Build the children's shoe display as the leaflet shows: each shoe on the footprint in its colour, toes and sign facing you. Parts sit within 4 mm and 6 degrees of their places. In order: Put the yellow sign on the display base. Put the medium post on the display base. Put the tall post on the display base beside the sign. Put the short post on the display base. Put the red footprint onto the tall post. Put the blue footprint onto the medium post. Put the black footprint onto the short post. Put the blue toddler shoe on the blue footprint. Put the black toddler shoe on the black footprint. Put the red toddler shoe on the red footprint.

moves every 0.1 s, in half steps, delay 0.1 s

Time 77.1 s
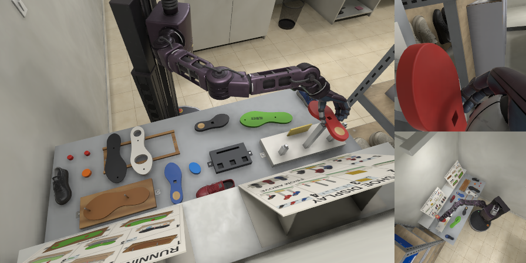C557 R611650358519577439596500530040t512513604i517566605m503564605r490559602l477561592e514622378

hold
hold
hold
R497496503
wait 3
R497500503503502500500
R497504503506502499500
R497508503507502501500
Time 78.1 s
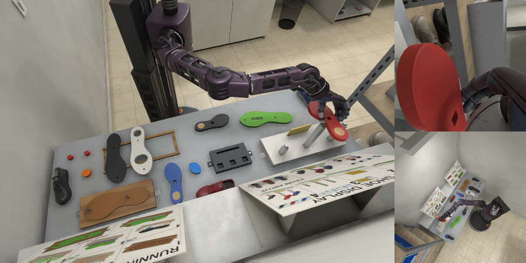C557 R610650358519577439596500529040t512513604i517566605m503564605r490559602l477561592e514622378

R497510503
R497510503
R497510503
R497510503
R497510503
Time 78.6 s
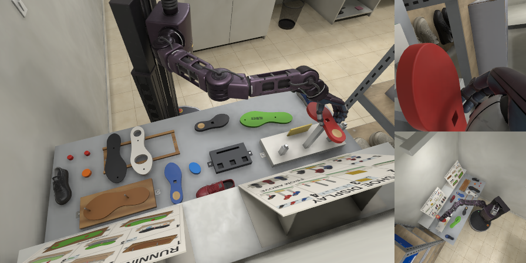C557 R610653358518579441596499528040t512513604i517566605m503564605r490559602l477561592e514624377

R497510503
R497508503
R497506503
hold
R499500502
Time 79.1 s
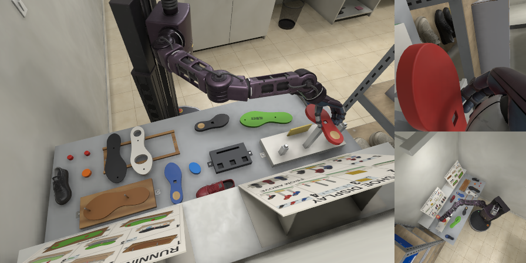C557 R610656358518579441596499528040t512513604i517566605m503564605r490559602l477561592e514625377

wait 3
Rt500506500i500496500m501498500
Rt501500500i500499500m500499500
Rt500498500i500502500m500502500r500502500l500502500
Rt500496500i500504500m500504500r500505500l500505500
Rt500490500i500511500m500512500r500513500l500513500
Rt500490500i500510500r500513500l500513499
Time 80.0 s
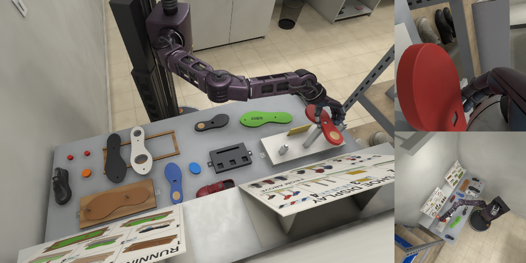C557 R610656358518579441596499528046t512510605i517569606m503567606r490563602l477564592e514625377

Rt500493500i500506500r500513500
R499498504t500498500
hold
hold
hold
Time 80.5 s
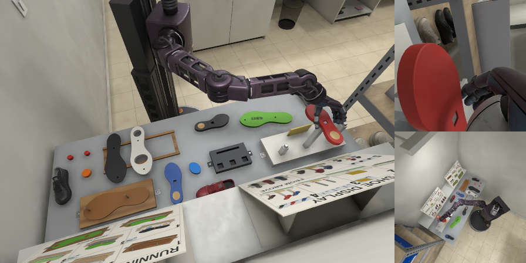C557 R610656358518579441596499528063t512502605i517577606m503577606r490577603l477576591e514625377

R497482507
R493464512
R479454506
R463456495498498496500
R435472476495494491500
R409488463492488488500e393504432
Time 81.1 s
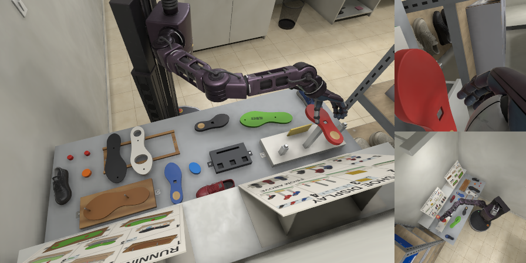C557 R605648358520578441596498530063t512502605i517577606m503577606r490578603l477576591e506622371

R392504462489486488500
R387512468488484490500
R389520475491484492500
R391526479493484497500
R390534483494486501500
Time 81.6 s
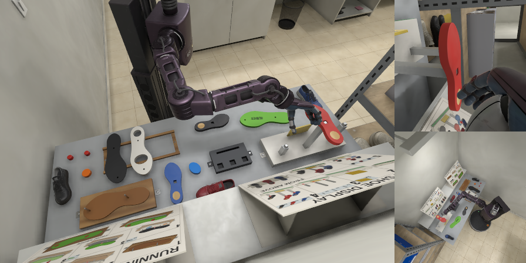C557 R582649350533570437591493540063t512502605i517577606m503577606r490578603l477576591e482626360

R393540486496486505500
R396550488499486507500
R402554491502484510500
R411560492506486512500
R424560495508486512500
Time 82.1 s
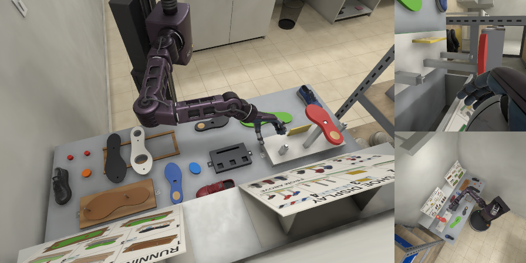C557 R556660346539570440586496552063t512502605i517577606m503577606r490578603l477576591e454631358

R444550496507490511500
R466534498507494508500
R484518500
hold
hold
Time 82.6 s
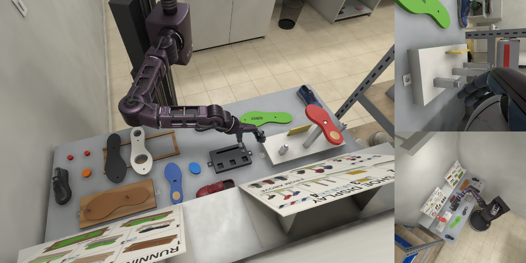C557 R544671345538576447582499558063t512502605i517577606m503577606r490578603l477576591e444632360

hold
hold
hold
R503500503
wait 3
B500500499
B500500492
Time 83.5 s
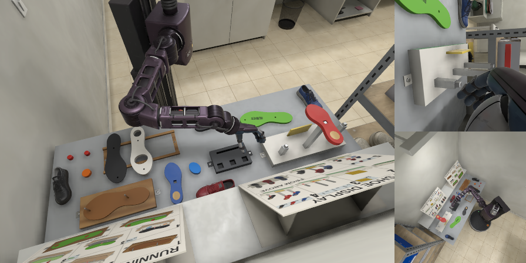C557 R544671345538576447582500558063t512502605i517577606m503577606r490578603l477576591e444632360

B500500477
B499501461
B499501447
B499501437
B499502431
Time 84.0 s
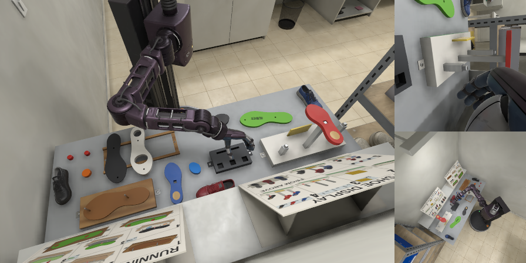C557 R529671337532576443587500549063t512502605i517577606m503577606r490578603l477576591e431632362

B499502429
B499501431
B499501437
B499501449
B499501462
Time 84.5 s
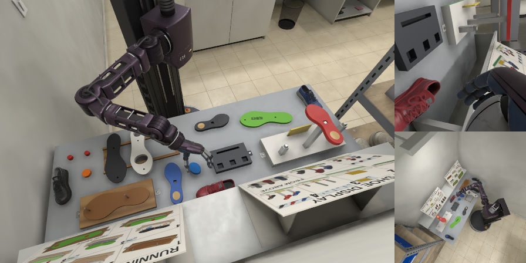C557 R491671324517576437597499525063t512502605i517577606m503577606r490578603l477576591e403632373

B500501477
hold
hold
hold
hold
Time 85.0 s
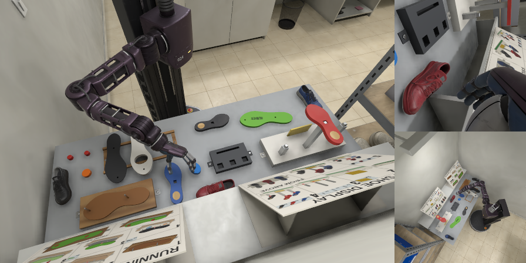C557 R480671322512576436598499518063t512502605i517577606m503577606r490578603l477576591e395632377

hold
R491514505502498501500
R480532509
R467558515502498501500
R462576515
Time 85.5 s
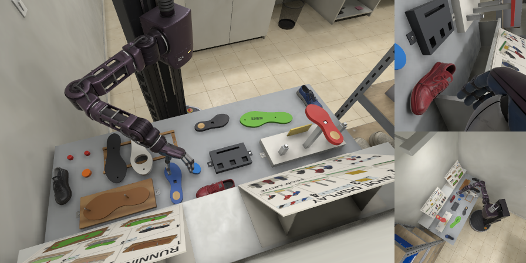C557 R477675323512577437598500519063t512502605i517577606m503577606r490578603l477576591e394632378

R463588514500498500500
R471586510
R482568509
R492546507
R497522503
